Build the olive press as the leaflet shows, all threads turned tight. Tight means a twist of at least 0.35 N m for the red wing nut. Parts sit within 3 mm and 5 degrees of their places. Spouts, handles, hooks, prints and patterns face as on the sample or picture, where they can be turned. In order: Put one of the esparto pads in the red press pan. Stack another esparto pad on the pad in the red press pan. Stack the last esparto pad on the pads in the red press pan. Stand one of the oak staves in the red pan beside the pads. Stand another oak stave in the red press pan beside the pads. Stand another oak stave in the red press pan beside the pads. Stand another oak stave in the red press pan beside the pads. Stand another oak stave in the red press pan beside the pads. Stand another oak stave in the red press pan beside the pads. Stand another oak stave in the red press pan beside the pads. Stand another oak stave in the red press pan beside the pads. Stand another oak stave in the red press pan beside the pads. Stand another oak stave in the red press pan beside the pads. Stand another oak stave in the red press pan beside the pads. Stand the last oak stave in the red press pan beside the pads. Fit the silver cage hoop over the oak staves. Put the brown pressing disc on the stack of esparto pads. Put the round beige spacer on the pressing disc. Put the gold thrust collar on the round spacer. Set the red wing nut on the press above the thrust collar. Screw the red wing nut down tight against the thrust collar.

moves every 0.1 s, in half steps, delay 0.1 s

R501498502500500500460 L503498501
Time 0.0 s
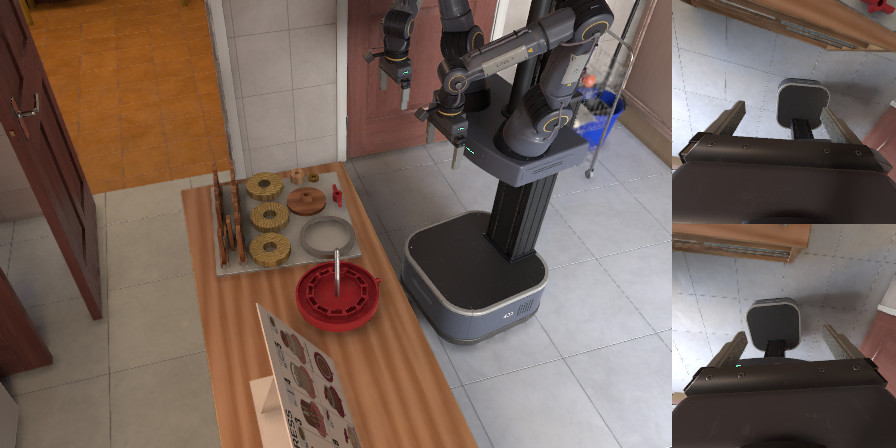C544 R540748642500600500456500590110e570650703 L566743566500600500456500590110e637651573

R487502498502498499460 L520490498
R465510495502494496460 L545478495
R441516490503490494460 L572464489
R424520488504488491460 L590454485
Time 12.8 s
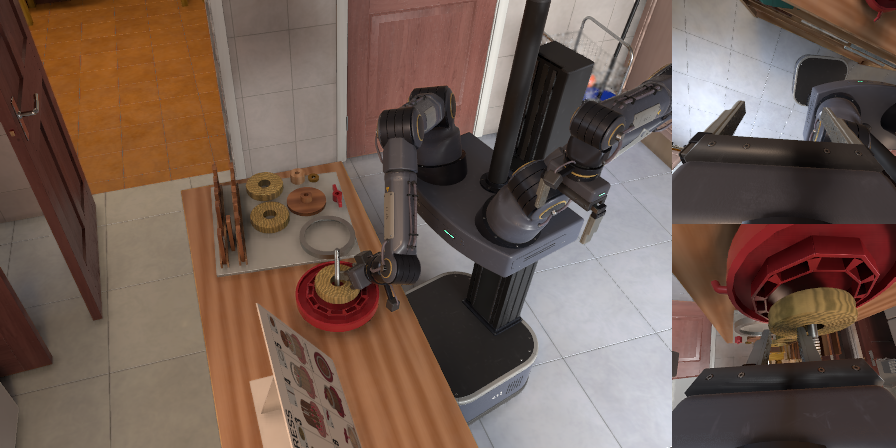C544 R504785503453567557422497438037e533697531 L610710468500600500448500586110e668665518

R502522499
R500522500
R501522502
R501518502500500500510
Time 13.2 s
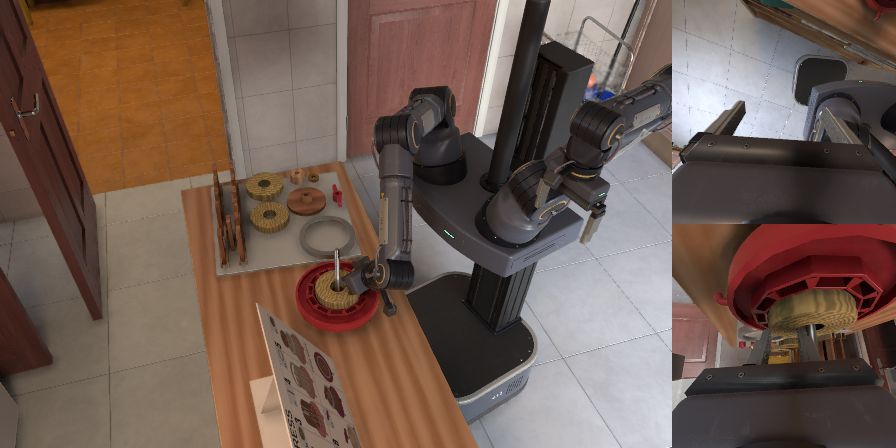C544 R504790502458569558420501441037e532701530 L609710468500600500448500586110e668665518

R501510502500500500504
hold
hold
hold
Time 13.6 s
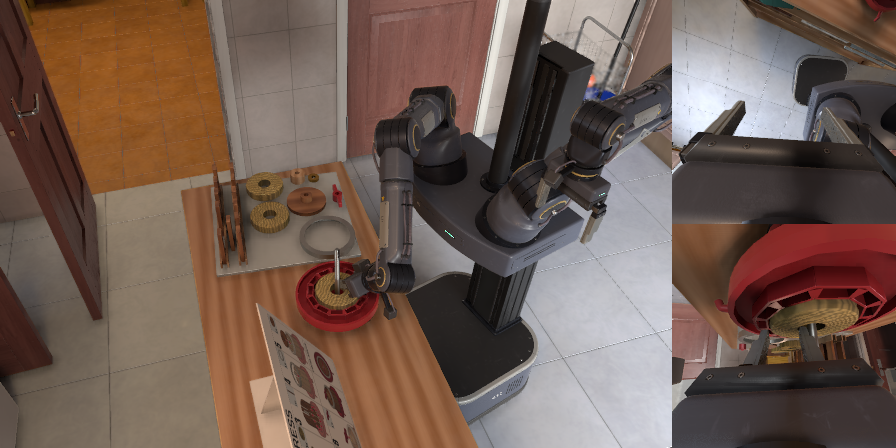C544 R504792502458569558419501441041e532703529 L610710468500600500448500586110e668665518

hold
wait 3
R511476496
R523456491
R529454506500498500500e508462514
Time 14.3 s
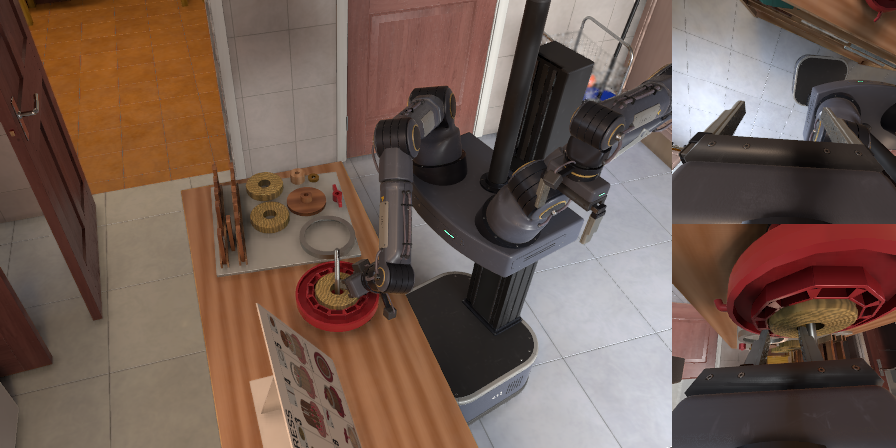C544 R505790502458569558420501441041e532702530 L609710468500600500448500586110e668665518

R524464530500494500500e499452522
R505478562500492500500
R485490587500490500500
R464500597501490502500
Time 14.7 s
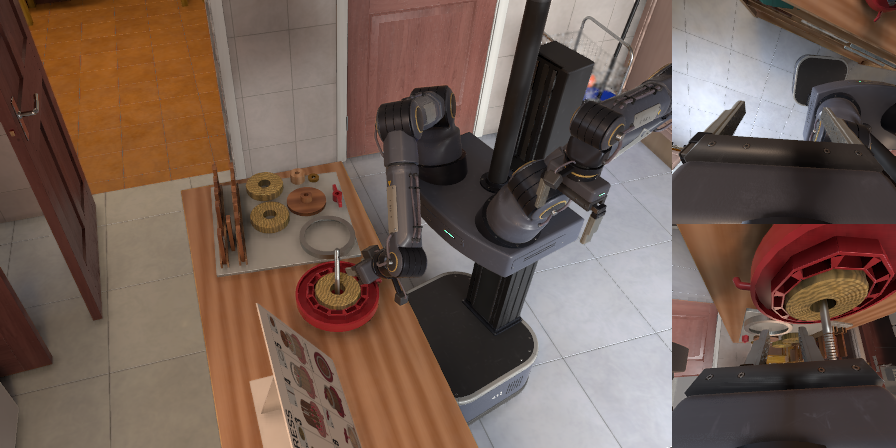C544 R509783507455569557422501438041e532692534 L610710468500600500448500586110e668664518

R450502593501490502513
R438504584501490502500
R430504575500490500500
R423506570500490500500
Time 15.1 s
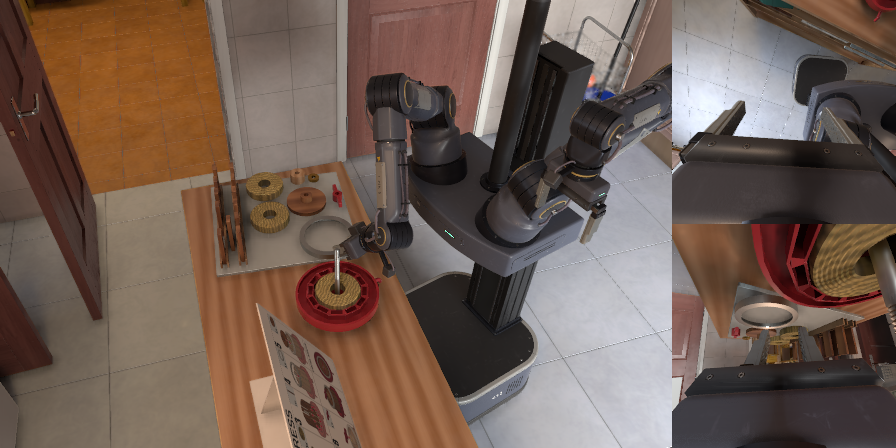C544 R499783526450568553427500432041e526682544 L609710468500600500448500586110e668664518

R417506564501490502500
R416506558501490502500
R412506555500490500500
R409506555500490500500e458500540
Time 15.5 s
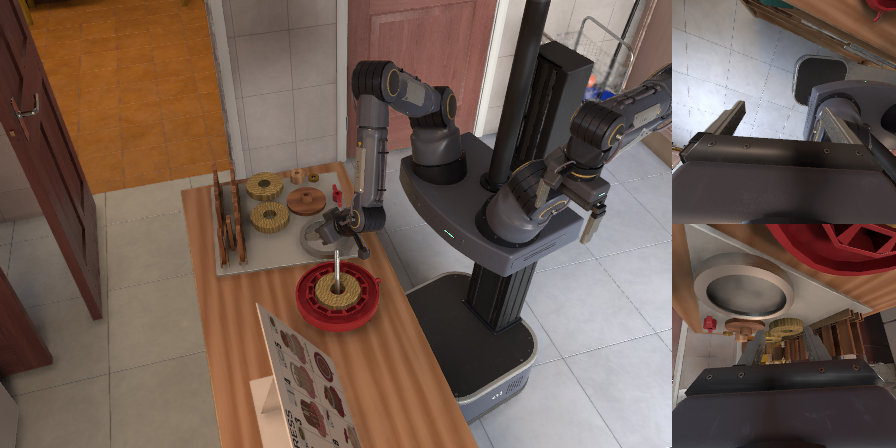C544 R482785540446568550432500426054e519679552 L609710468500600500448500586110e668664518

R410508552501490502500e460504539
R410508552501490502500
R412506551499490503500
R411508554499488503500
